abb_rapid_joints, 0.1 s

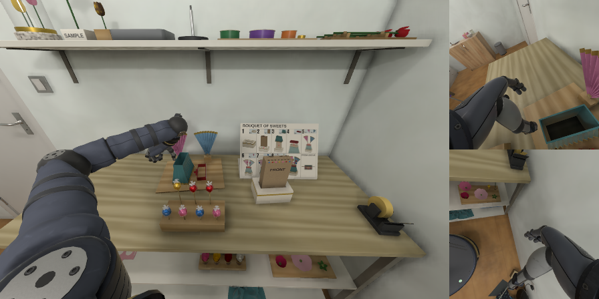R joints -47 83 61 131 86 -96 50, 331 -380 166, -41 11 -91, 88 -24 -42, 96, tips 15 -12 123, 21 106 124, 4 106 125, -13 107 122, -28 104 102. L joints 84 80 -80 97 54 -115 140, 436 600 171, 21 16 -97, 61 -79 0, 74, tips 15 -2 124, 24 -91 126, 6 -91 125, -10 -40 66, -22 -39 60. Torso joints 634. Base. Head 34 32. Camera 124 50 568, 71 48 -52, 56 -83 0
T_ROB_R: MoveAbsJ [-47.2,83.4,61.3,131.5,86.2,-95.8,50.2], vmax, fine, tool0;
T_ROB_R: g_MoveTo 96.0;
T_ROB_R: Set_thumb [14.9,-12.1,123.1];
T_ROB_R: Set_index [21.1,105.7,124.2];
T_ROB_R: Set_middle [4.0,106.3,125.3];
T_ROB_R: Set_ring [-12.5,106.7,121.6];
T_ROB_R: Set_little [-28.2,104.4,102.2];
T_ROB_L: MoveAbsJ [84.5,80.1,-80.0,96.9,54.4,-115.4,139.9], vmax, fine, tool0;
T_ROB_L: g_MoveTo 74.1;
T_ROB_L: Set_thumb [14.9,-2.1,124.4];
T_ROB_L: Set_index [23.7,-91.3,125.5];
T_ROB_L: Set_middle [6.4,-91.1,125.4];
T_ROB_L: Set_ring [-9.8,-39.9,66.1];
T_ROB_L: Set_little [-21.5,-38.8,59.5];
Set_torso [634.1];
Set_base [0.0,0.0,0.0];
Set_head [34.2,31.6];

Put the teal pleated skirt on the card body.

T_ROB_R: MoveAbsJ [-48.8,83.5,62.8,131.4,86.4,-95.7,50.1], vmax, fine, tool0;
T_ROB_R: Set_thumb [14.9,-12.0,123.1];
T_ROB_L: MoveAbsJ [91.4,78.7,-87.6,96.6,56.0,-115.0,141.1], vmax, fine, tool0;
T_ROB_L: g_MoveTo 73.9;
T_ROB_L: Set_thumb [14.9,-1.9,124.3];
T_ROB_L: Set_index [23.7,-91.5,125.5];
T_ROB_L: Set_middle [6.4,-91.3,125.4];
T_ROB_L: Set_ring [-9.9,-39.8,66.0];
T_ROB_L: Set_little [-21.3,-38.7,59.5];
Set_head [34.0,31.6];
